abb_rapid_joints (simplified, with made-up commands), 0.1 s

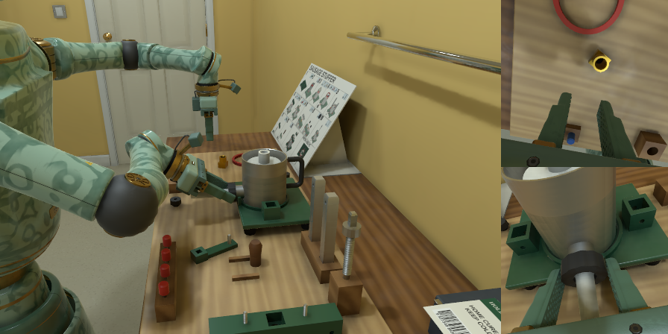R joints 74 13 -94 107 43 -114 -48, 543 2 69, 84 -1 -55, 0 -100 1, 47. L joints 95 55 -86 99 121 -109 -101, 520 300 114, -1 0 -100, -1 -100 0, 30. Torso joints 251. Base. Camera 472 -819 485, 14 91 -39, 99 -15 -1
T_ROB_R: MoveAbsJ [74.4,13.3,-94.0,106.7,43.0,-114.4,-48.5], v10, fine, tool0;
T_ROB_R: g_MoveTo 47.1;
T_ROB_L: MoveAbsJ [95.1,54.8,-86.2,99.2,121.1,-108.6,-101.5], v10, fine, tool0;
T_ROB_L: g_MoveTo 30.3;
Set_torso [251.3];
Set_base [0.0,0.0,0.0];

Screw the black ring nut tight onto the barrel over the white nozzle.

T_ROB_R: MoveAbsJ [74.3,13.4,-94.0,106.8,43.0,-114.4,-48.4], v10, fine, tool0;
T_ROB_R: g_MoveTo 59.1;
T_ROB_L: MoveAbsJ [94.8,52.0,-85.5,92.8,121.1,-109.1,-104.9], v300, fine, tool0;
T_ROB_L: g_MoveTo 46.3;
